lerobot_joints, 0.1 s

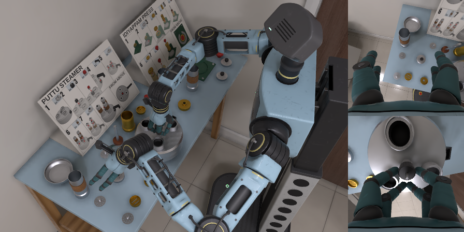R joints 79 8 -90 82 79 -87 -168, 451 41 885, 0 0 -100, -46 -89 0, 30, tips 19 -21 131, 19 25 131, -19 8 131, -19 -6 132. L joints 40 63 -28 114 56 -81 122, 555 322 1011, 58 -2 -82, -4 -100 0, 112, tips 19 66 131, 19 -66 131, -19 -66 131, -19 66 131. Torso joints 693. Base. Camera 186 820 2022, 16 -59 -79, -96 -26 0
{"right_j1.pos": 78.6, "right_j2.pos": 7.8, "right_j3.pos": -89.6, "right_j4.pos": 82.1, "right_j5.pos": 78.6, "right_j6.pos": -87.2, "right_j7.pos": -167.8, "right_grip.pos": 27, "right_thumb_x.pos": 19.1, "right_thumb_y.pos": -21.2, "right_thumb_z.pos": 130.9, "right_index_x.pos": 18.6, "right_index_y.pos": 25.3, "right_index_z.pos": 131.1, "right_middle_x.pos": -18.6, "right_middle_y.pos": 8.0, "right_middle_z.pos": 131.4, "right_ring_x.pos": -18.6, "right_ring_y.pos": -5.6, "right_ring_z.pos": 131.6, "left_j1.pos": 39.5, "left_j2.pos": 62.6, "left_j3.pos": -28.3, "left_j4.pos": 113.5, "left_j5.pos": 56.2, "left_j6.pos": -81.0, "left_j7.pos": 122.2, "left_grip.pos": 100, "left_thumb_x.pos": 18.6, "left_thumb_y.pos": 66.1, "left_thumb_z.pos": 131.1, "left_index_x.pos": 18.6, "left_index_y.pos": -66.1, "left_index_z.pos": 131.0, "left_middle_x.pos": -18.6, "left_middle_y.pos": -66.1, "left_middle_z.pos": 131.0, "left_ring_x.pos": -18.6, "left_ring_y.pos": 66.0, "left_ring_z.pos": 131.1, "t1.pos": 692.7, "forward.pos": 0.0, "left.pos": 0.0, "turn_left.pos": 0.0}

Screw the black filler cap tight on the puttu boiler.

{"right_j1.pos": 78.7, "right_j2.pos": 7.8, "right_j3.pos": -89.6, "right_j4.pos": 82.2, "right_j5.pos": 78.6, "right_j6.pos": -87.2, "right_j7.pos": -167.7, "right_grip.pos": 9, "right_thumb_x.pos": 19.0, "right_thumb_y.pos": 7.7, "right_thumb_z.pos": 116.7, "right_index_x.pos": 18.6, "right_index_y.pos": -17.8, "right_index_z.pos": 107.9, "right_middle_x.pos": -18.6, "right_middle_y.pos": -29.7, "right_middle_z.pos": 100.9, "right_ring_x.pos": -18.6, "right_ring_y.pos": 33.3, "right_ring_z.pos": 99.2, "left_j1.pos": 39.5, "left_j2.pos": 62.6, "left_j3.pos": -28.3, "left_j4.pos": 113.5, "left_j5.pos": 56.2, "left_j6.pos": -81.0, "left_j7.pos": 122.2, "left_grip.pos": 100, "left_thumb_x.pos": 18.6, "left_thumb_y.pos": 66.1, "left_thumb_z.pos": 131.0, "left_index_x.pos": 18.6, "left_index_y.pos": -66.2, "left_index_z.pos": 131.0, "left_middle_x.pos": -18.6, "left_middle_y.pos": -66.2, "left_middle_z.pos": 131.0, "left_ring_x.pos": -18.6, "left_ring_y.pos": 66.2, "left_ring_z.pos": 131.0, "t1.pos": 692.7, "forward.pos": 0.0, "left.pos": 0.0, "turn_left.pos": 0.0}
